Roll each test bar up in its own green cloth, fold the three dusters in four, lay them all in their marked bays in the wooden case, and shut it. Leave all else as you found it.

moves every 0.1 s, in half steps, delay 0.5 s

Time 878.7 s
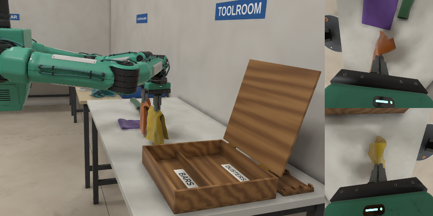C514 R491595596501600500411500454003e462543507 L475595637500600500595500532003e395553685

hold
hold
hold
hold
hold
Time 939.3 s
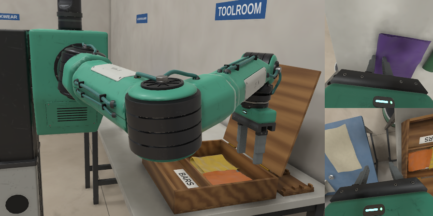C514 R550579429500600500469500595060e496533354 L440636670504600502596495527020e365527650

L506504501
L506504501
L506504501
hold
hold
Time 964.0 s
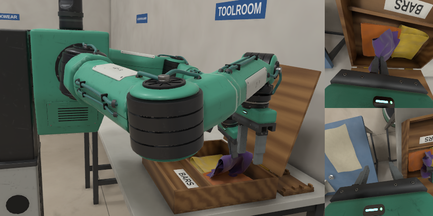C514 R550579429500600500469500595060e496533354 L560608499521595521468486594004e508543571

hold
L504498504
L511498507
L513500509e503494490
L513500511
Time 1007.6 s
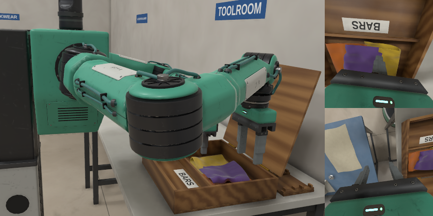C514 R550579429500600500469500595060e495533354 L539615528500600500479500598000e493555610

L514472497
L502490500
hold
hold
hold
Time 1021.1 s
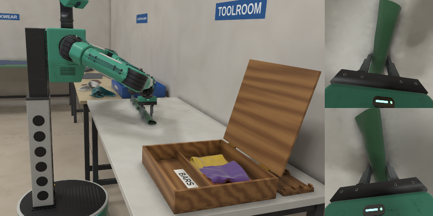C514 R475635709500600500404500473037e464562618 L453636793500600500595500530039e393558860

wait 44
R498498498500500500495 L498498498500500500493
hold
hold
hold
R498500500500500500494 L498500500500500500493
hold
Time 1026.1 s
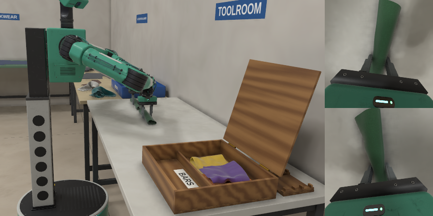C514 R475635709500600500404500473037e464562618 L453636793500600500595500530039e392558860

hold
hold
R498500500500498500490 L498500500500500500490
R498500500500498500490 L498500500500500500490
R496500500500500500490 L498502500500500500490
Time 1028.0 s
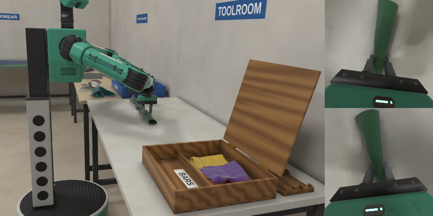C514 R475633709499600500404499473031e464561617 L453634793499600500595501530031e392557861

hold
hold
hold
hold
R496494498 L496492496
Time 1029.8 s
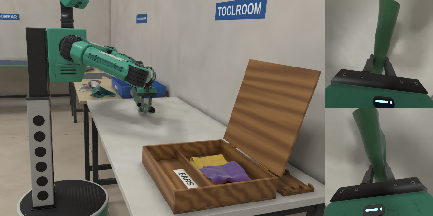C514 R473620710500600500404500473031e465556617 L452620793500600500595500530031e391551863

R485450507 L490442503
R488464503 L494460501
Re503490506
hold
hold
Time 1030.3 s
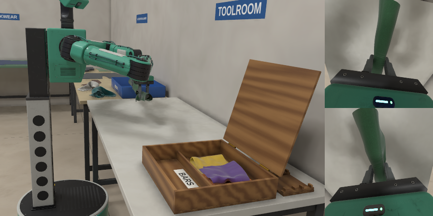C514 R468603713500600500404500471031e468550620 L450600795500600500595500530031e389541866

L496492498
R498492500 B500498500
B500490500
B500477500
B500463500
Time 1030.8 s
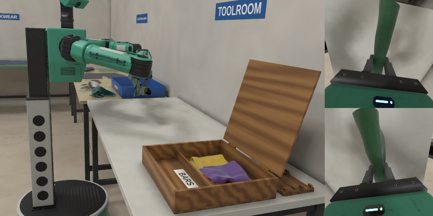C514 R466596714500600500404500471031e469547621 L449593796500600500595500530031e388538867

B500451500
B500443500
B500439500
B500440500
B500444500
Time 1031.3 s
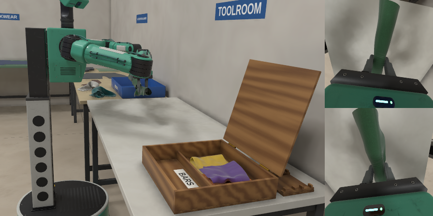C514 R467596711500600499404500471031e471547617 L450593793500600499595500530031e389538862

B500452500
B500463500
B500476500
B500489499
hold
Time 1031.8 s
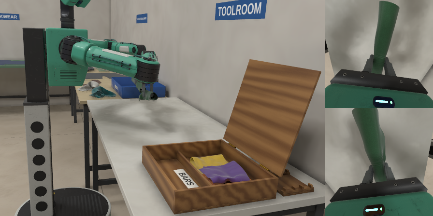C514 R477596681500600500404500471031e479547588 L459593763499600500595500530031e398538834

hold
B500499501
B500497500
B500496500
B500496500
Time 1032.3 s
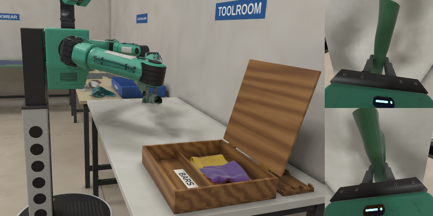C514 R482596664500600500404500471031e485547572 L464593745499600500595500530031e403538818

B500496500
B500496500
B500495500
B500494500
B500494500
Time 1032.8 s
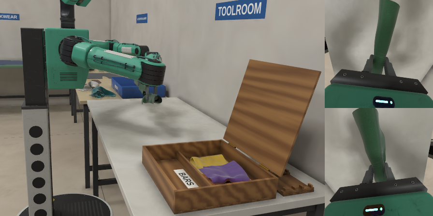C514 R482596664500600500404500471031e485547571 L464593746500600500595501530031e404538817

B500493500
B500492500
B500492500
B500492500
B500492500
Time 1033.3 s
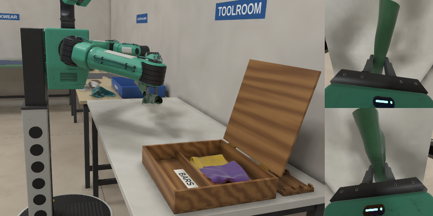C514 R483596662500600500404500471031e485547569 L465593743500600500595500530031e405538814

B500491500
B500490500
L498492498 B500490500
B500490500
B500490500
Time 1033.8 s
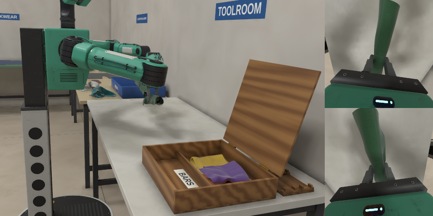C514 R484596658500600500404500471031e487547565 L466593739500600500595500530031e406538810

B500489500
B500489500
B500489500
B500489500
B500489500
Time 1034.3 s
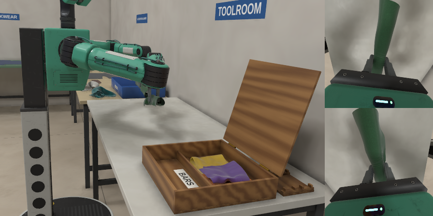C514 R485596653500600500404500471031e488547560 L468593734500600500595500530031e407538805

B500489500
B500489500
B500489500
B500489500
B500489500
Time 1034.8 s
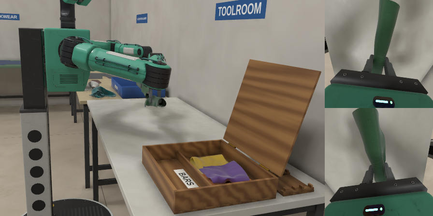C514 R487596647500600500404500471031e490547554 L470593729500600500595501530031e409538800

B500489500
B500489500
B500490500
B500490500
B500490500
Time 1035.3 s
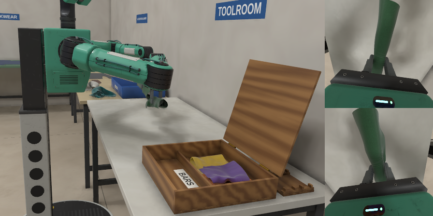C514 R489596641500600500404500471031e492547549 L471593723500600500595501530031e411538794

B500490500
B500491500
B500491500
B500492500
B500492500
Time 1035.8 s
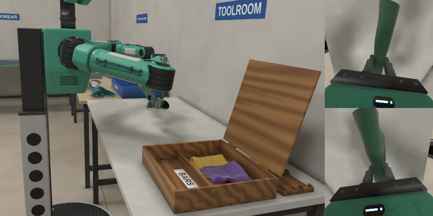C514 R491596636500600500404500471031e493547543 L473593718500600500595500530031e412538789

B500493500
B500493500
B500494500
B500494500
B500495500
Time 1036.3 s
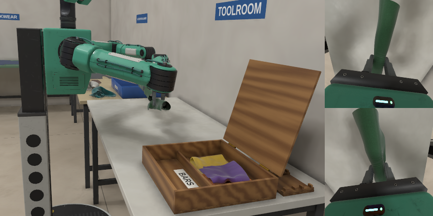C514 R492596631500600500404500471031e495547538 L474593713500600500595500530031e414538784

B500495500
B500496500
B500496500
hold
B500498500
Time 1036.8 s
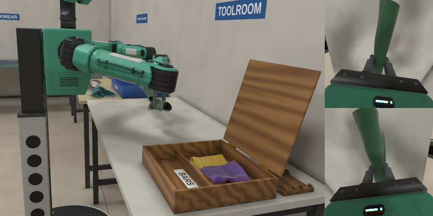C514 R493596628500600500404500471031e496547535 L475593710500600500595500530031e415538781

hold
B500499500
B500498500
B500490500
B500477500
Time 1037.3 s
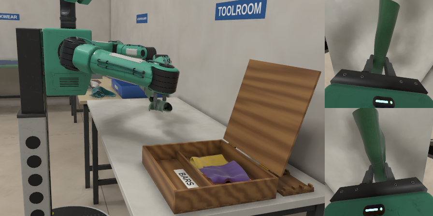C514 R494596626500600500404500471031e496547533 L476593708500600500595501530031e416538779

B500463500
B500451500
B500443500
B500439500
B500440500
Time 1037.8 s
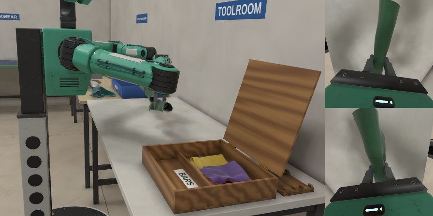C514 R494596625500600500404500471031e497547531 L476593707500600499595500530031e416538777

B500444500
B500452500
B500462500
B500475500
hold
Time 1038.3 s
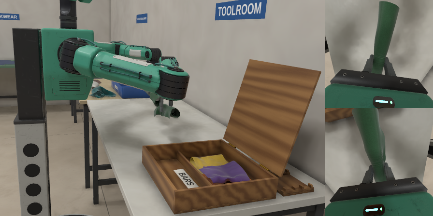C514 R502596598500600500404500471031e504547506 L485593680500600500595500530031e424538752

B500499500
B500500500
hold
B500498500
B500497499
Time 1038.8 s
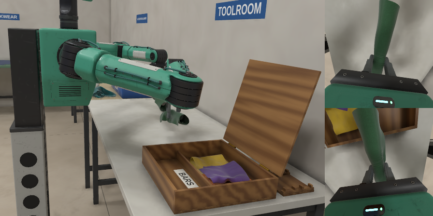C514 R509596576500600500404500471031e512547484 L491593657499600500595500530031e430538730

B500495500
B500495500
B500495500
B500495500
B500495500
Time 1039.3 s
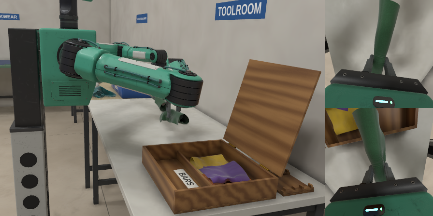C514 R509596577500600500404500471031e512547483 L491593658500600500595501530031e431538729

B500494500
B500493500
B500492500
B500492500
B500492500
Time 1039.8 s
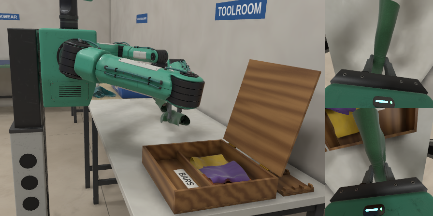C514 R510596574500600500404500471031e512547481 L492593655500600500595500530031e432538726

B500492500
B500491500
B500490500
B500490500
B500490500
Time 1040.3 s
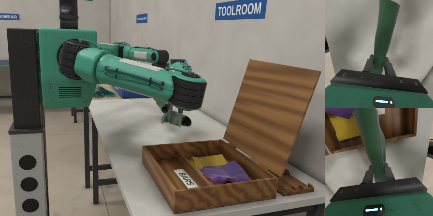C514 R511596570500600500404500471031e514547477 L493593652500600500595500530031e433538723

B500490500
B500489500
B500489500
B500489500
B500489500
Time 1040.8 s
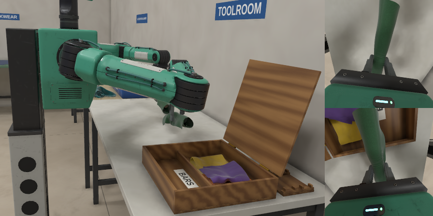C514 R512596565500600500404500471031e515547472 L495593647500600500595500530031e434538718

B500489500
B500489500
B500489500
B500489500
B500489500
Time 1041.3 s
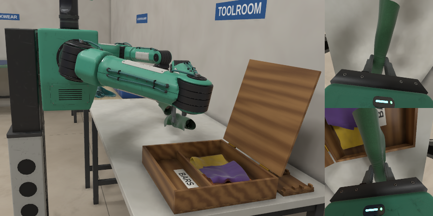C514 R514596560500600500404500471031e517547467 L496593642500600500595501530031e436538713

B500489500
B500489500
B500489500
B500490500
B500490500
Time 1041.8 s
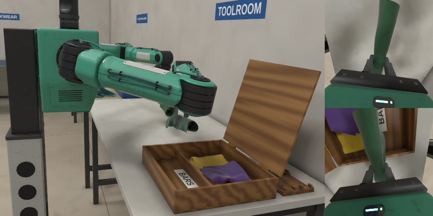C514 R516596554500600500404500471031e518547461 L498593636500600500595500530031e438538707

B500490500
B500490500
B500491500
B500492500
B500492500
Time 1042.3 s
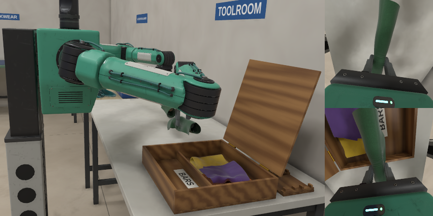C514 R517596549500600500404500471031e520547456 L500593630500600500595500530031e439538701

B500492500
B500492500
B500493500
B500494500
B500494500
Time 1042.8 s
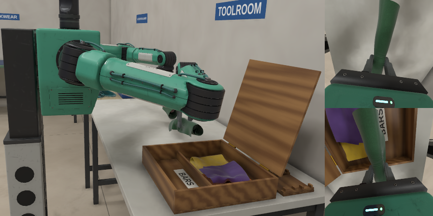C514 R519596544500600500404500471031e522547451 L501593625500600500595500530031e441538697

B500495500
B500495500
B500496500
B500496500
hold
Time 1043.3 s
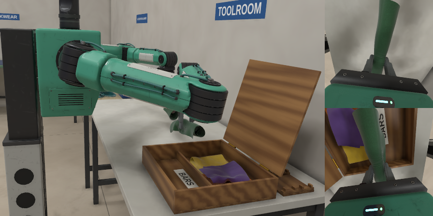C514 R520596540500600500404500471031e523547447 L503593622500600500595500530031e442538693

B500498500
hold
B500499500
B500498500
B500489500
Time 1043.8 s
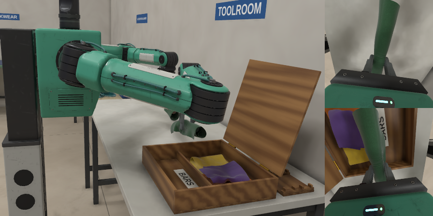C514 R521596538500600500404500471031e523547445 L503593619500600500595500530031e443538690

B500474500
B500459500
B500449500
B500443500
B500443500
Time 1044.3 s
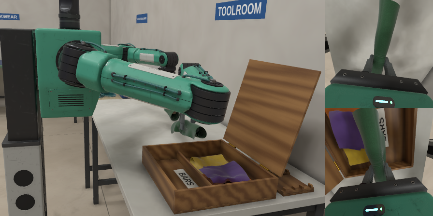C514 R521596537500600500404500471031e524547444 L503593619500600500595500530031e443538690

B500450500
B500462500
B500477500
hold
hold
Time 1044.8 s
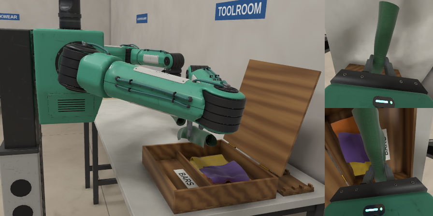C514 R528596515500600500404500471031e530547422 L510593597500600500595500530031e450538668

hold
hold
hold
hold
hold
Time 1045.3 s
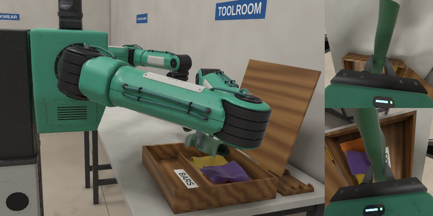C514 R533596498500600500404500471031e535547407 L515593580499600500595500530031e454538652

hold
R483500508504500502500
R469508515508498501500
R458514520510498501500
R456518522510498503500
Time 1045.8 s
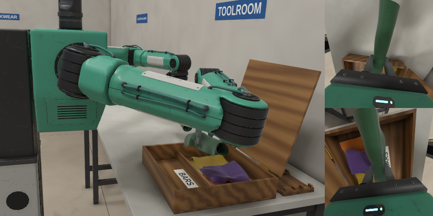C514 R533596499500600500404500471031e535547407 L515593581500600500595500530031e454538652

R460522522508498503500
R469526517506498503500
R479528510504500502500
R486534505
R492538503
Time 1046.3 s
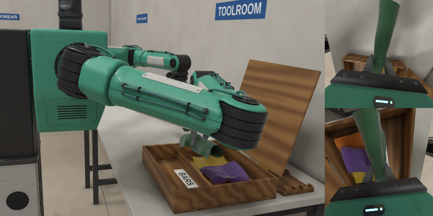C514 R528599502499600504405500470031e535549407 L515593581500600500595500530031e454538652

R494542503
R494540501
R496538500
R498536500
R496534498
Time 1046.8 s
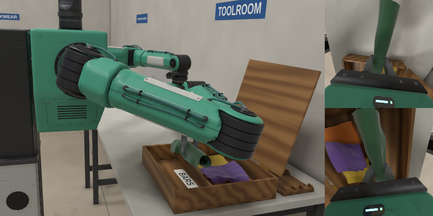C514 R521608506497600508405500470031e534556410 L515593581500600500595501530031e454538652

R496526498
R498518498
R498508498
hold
hold
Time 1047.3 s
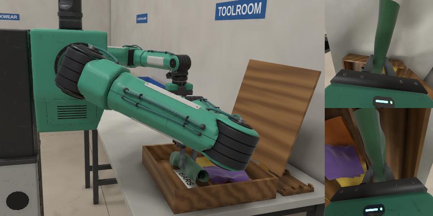C514 R520621507497600508405500470031e532563410 L515593581500600500595500530031e454538652

hold
hold
hold
R500492498
hold
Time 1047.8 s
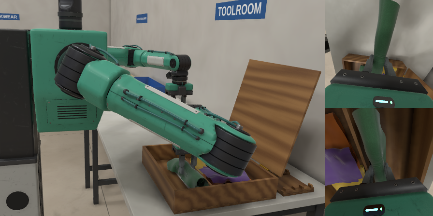C514 R520627507497600508405500470031e531565410 L515593581500600500595500530031e454538652

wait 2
R494502499e500500504
R492512499e498504504
R492514497500500498500e499506506
R492510497496500498500e501506512
R492506497494500499500e504504518
R492504497494500499500e504504518
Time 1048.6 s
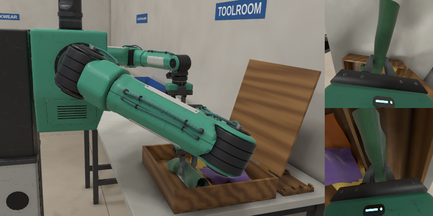C514 R520627507497600508405500470031e531565410 L515593581500600500595500530031e454538652

R494504497496500498500e503502514
hold
hold
R496496498500500500500
hold
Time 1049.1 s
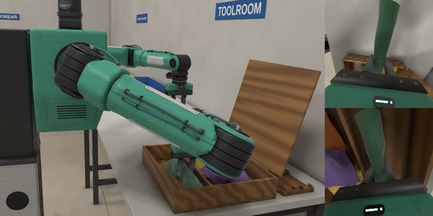C514 R519631506498600505405500470031e531567412 L515593581500600500595500530031e454538652

hold
R496502498498500500513
hold
R494498499
R498490496
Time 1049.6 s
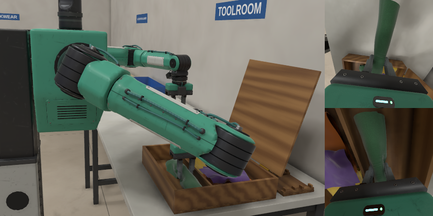C514 R519631507499600504405501470031e532567413 L515593581500600500595500530031e454538652

hold
R500502498
R498506500500500500505
R496502498
R496498496500500500510
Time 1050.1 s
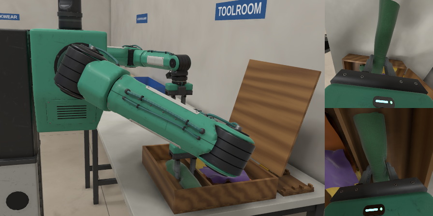C514 R518632507499600503405500470044e532567413 L515593582500600500595500530031e454538652

R496496496
R496496498
R496496498
hold
R498488498
